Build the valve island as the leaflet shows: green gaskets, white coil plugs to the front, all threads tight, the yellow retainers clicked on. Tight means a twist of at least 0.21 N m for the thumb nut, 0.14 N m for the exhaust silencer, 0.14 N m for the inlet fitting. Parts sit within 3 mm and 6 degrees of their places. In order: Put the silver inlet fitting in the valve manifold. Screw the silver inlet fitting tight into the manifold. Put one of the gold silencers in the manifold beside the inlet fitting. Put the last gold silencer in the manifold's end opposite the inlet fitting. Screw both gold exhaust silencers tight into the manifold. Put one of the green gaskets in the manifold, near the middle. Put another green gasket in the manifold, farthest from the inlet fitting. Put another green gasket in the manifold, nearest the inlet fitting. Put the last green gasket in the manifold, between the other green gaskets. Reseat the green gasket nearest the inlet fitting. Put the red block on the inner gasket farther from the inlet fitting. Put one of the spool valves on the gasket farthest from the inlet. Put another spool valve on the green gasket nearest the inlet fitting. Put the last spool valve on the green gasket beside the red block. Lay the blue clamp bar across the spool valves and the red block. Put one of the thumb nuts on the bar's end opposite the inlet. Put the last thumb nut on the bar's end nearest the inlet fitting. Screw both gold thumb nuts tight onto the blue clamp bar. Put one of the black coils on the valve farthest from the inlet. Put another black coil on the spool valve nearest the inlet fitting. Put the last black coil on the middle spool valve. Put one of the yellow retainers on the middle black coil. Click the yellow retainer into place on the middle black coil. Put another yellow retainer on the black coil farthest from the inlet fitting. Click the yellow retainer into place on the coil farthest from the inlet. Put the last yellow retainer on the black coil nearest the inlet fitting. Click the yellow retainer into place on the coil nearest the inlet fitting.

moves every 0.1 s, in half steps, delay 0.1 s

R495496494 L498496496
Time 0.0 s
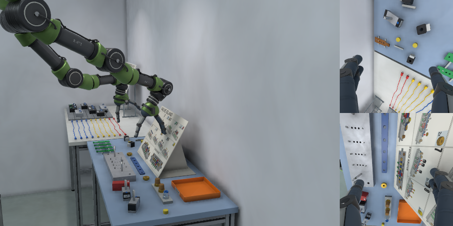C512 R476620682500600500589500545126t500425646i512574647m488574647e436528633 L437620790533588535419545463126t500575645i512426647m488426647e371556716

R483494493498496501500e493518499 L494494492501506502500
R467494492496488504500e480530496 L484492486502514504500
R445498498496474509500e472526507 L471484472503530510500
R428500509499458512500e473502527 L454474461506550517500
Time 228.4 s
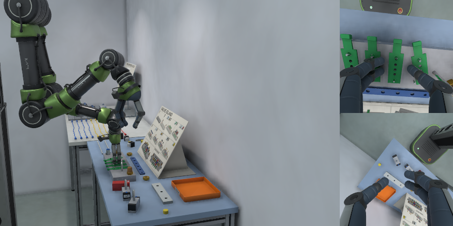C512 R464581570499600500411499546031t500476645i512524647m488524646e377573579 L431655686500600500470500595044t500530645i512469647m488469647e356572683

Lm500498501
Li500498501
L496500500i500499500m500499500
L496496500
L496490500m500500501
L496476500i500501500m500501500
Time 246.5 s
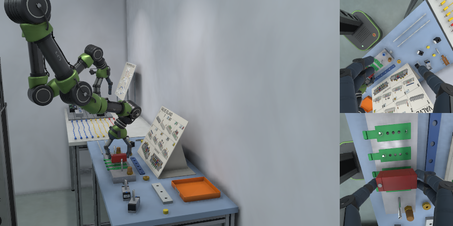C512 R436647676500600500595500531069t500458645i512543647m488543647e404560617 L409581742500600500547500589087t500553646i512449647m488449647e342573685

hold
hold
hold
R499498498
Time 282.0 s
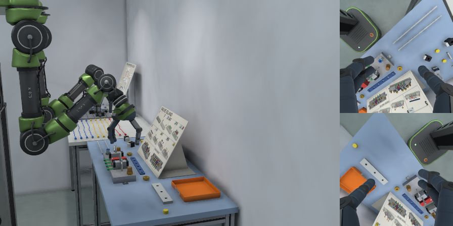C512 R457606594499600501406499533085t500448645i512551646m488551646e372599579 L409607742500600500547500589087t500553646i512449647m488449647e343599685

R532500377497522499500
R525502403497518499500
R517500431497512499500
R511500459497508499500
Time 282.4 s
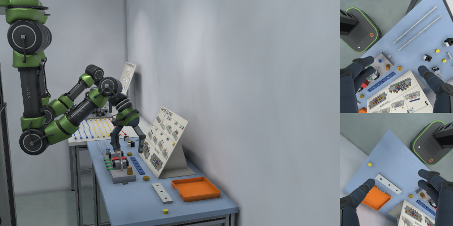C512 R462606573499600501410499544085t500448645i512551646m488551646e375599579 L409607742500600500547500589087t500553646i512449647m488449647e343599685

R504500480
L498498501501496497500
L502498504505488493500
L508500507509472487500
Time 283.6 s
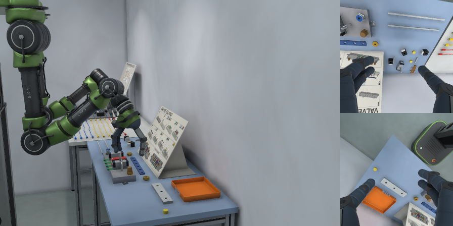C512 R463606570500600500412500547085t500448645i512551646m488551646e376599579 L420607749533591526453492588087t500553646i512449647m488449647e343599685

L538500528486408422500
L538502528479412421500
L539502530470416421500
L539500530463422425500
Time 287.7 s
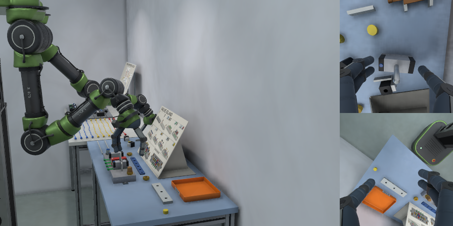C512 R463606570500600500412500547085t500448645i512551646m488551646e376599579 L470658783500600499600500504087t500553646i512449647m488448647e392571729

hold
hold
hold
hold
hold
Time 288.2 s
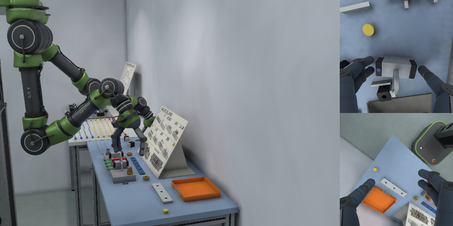C512 R463606570500600500412500547085t500448645i512551646m488551646e376599579 L471660783500600500600500504087t500553646i512449647m488448647e393570730

L496496497
L496496496
hold
L498496496
hold
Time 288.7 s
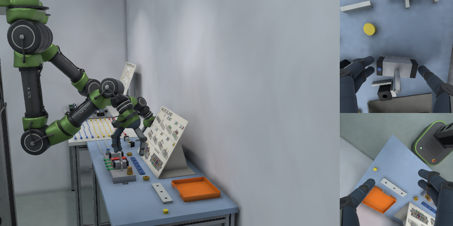C512 R463606570500600500412500547085t500448645i512551646m488551646e376599579 L470659783500600500600500504087t500553646i512449647m488448647e393571729

hold
Lt500495500i500505500m500505500
hold
Lt500495500i500505500m500505500
Lt500495500i500505500m500505500
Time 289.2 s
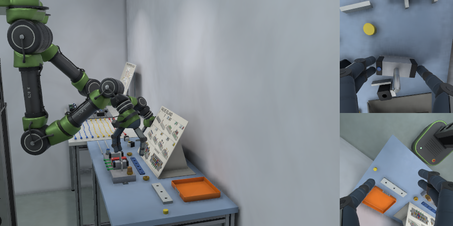C512 R463606570500600500412500547085t500448645i512551646m488551646e376599579 L471659783500600500600500504078t500548646i512453647m488453647e393571729

Lt500495500i500505500m500505500
Lt500495500i500505500m500505500
Lt500499500i500505500m500505500
Lt500496500i500503500m500503500
Lt500490499i500507499m500507499
Lt500483498i500512499m500511499
L499492498t500482498i500513499m500513499
L499482498t500481498i500514499m500514499
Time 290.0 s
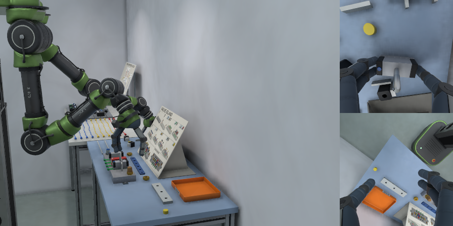C512 R463606570500600500412500547085t500448645i512551646m488551646e376599579 L471659783500600500600500504069t500543645i512457646m488457646e393571729

L496464497502502499500i500515499
L495442494504504498500m500515499
L489418487504512496500
L483400479505526493500
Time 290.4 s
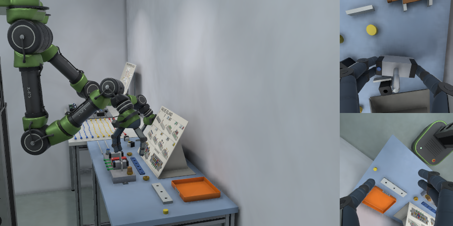C512 R463606570500600500412500547085t500448645i512551646m488551646e376599579 L470653783501600501600499502068t500543645i512457647m488457647e388576725

L472392467509546491500
L463392452514568488500
L454404438522586487500
L448420432529598486500
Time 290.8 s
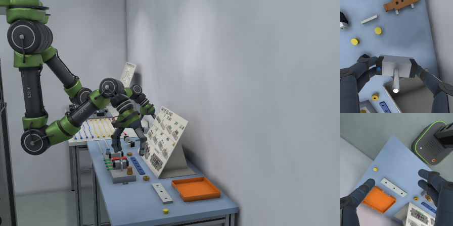C512 R463606570500600500412500547085t500448645i512551646m488551646e376599579 L466635777508600506596494473068t500543645i512457647m488457647e379585719

L446444428537604484500
L448468427542606486500
L450486427547606488500
L453496427553602489500
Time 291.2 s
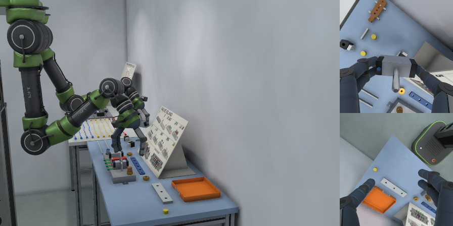C512 R463606570500600500412500547085t500448645i512551646m488551646e376599579 L457626765525595519562500422068t500543645i512457647m488457647e369592709

L454500427556600492500
L455502428561596497500
L458502429564594499500
L459502431564590504500
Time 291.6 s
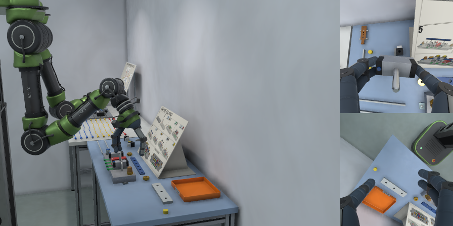C512 R463606570500600500412500547085t500448645i512551646m488551646e376599579 L449626754545584530509530405068t500543645i512457647m488457647e358597698

L462502432565588510500
L465500435565586514500
L468500436563584520500
L469500437563580524500
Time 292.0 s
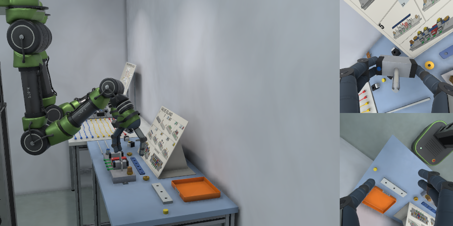C512 R463606570500600500412500547085t500448645i512551646m488551646e376599579 L443626742559573534461562432068t500543645i512457647m488457647e347599688

L471498436561580528500
L471498438559580533500
L474498439556580537500
L477498440555580538500
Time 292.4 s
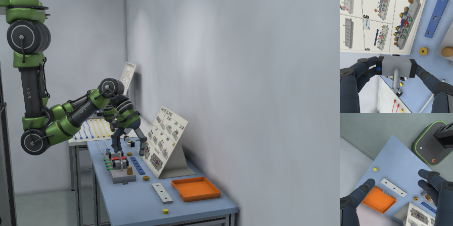C512 R463606570500600500412500547085t500448645i512551646m488551646e376599579 L438626731563571531429569485068t500543645i512457647m488457647e339599683

L480498443551582539500
L482498442547584541500
L486498445546586542500
L486498445542588544500
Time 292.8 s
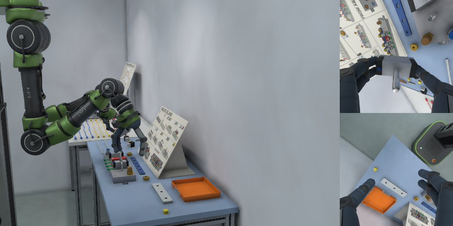C512 R463606570500600500412500547085t500448645i512551646m488551646e376599579 L435626721559577523422546543068t500543645i512457647m488457647e334598683

L488498445539590547500
L490496445536594549500
L493496445529596550500
L496496446525598550500
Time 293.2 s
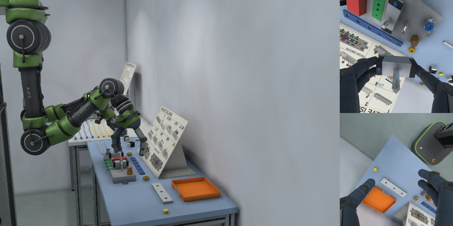C512 R463606570500600500412500547085t500448645i512551646m488551646e376599579 L433626711545588514451512586068t500543645i512457647m488457647e333598685

L498496447520600548500
L499498449518602545500
L501498448513604540500
L501498448512606534500
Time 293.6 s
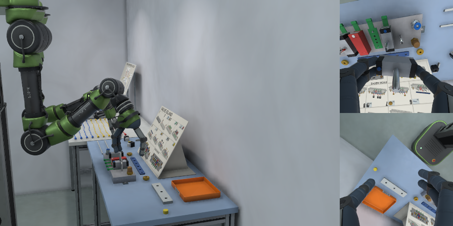C512 R463606570500600500412500547085t500448645i512551646m488551646e376599579 L432626702523597505509493599068t500543645i512457647m488457647e335598685

L504502449510606529500
L505510451507608523500
L505522453505602520500
L505538457503594514500
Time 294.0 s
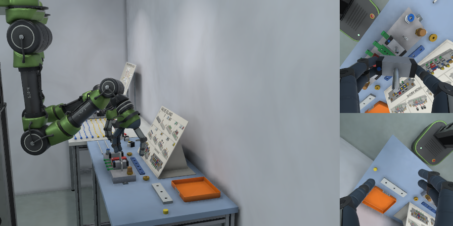C512 R463606570500600500412500547085t500448645i512551646m488551646e376599579 L433627693507600501568494573068t500543645i512457647m488457647e334598686

L505554466501578511500
L505570475499560507500
L503576483499538503500
L500570491498520501500
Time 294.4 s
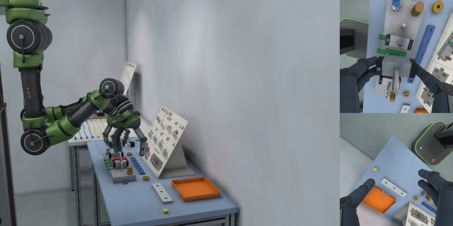C512 R463606570500600500412500547085t500448645i512551646m488551646e376599579 L434637687500600501594500535068t500543645i512457647m488457647e332598686

L496556497
L496538500
L496522500
hold
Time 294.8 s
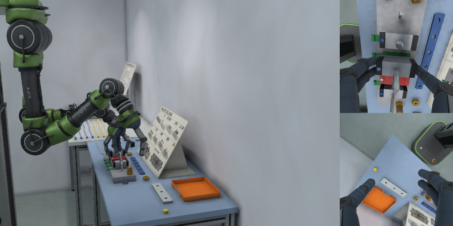C512 R463606570500600500412500547085t500448645i512551646m488551646e376599579 L434647686500600500595500530068t500543645i512457647m488457647e331598686

hold
hold
L500498500
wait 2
L499500503
L499504503
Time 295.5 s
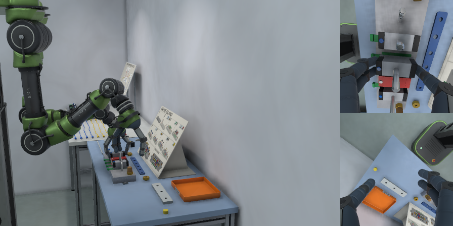C512 R463606570500600500412500547085t500448645i512551646m488551646e376599579 L434647686500600500595500530068t500543645i512457647m488457647e331598686

L499506503
L498506501
L498506501
L498506501
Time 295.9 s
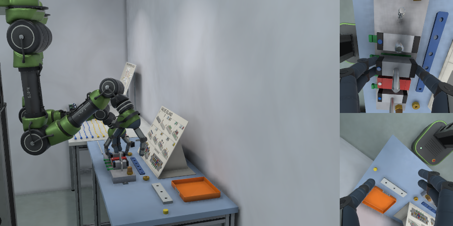C512 R463606570500600500412500547085t500448645i512551646m488551646e376599579 L434649687500600500595500530068t500543645i512457647m488457647e331598686

L498508501
L497506499
L497506499
L497510499
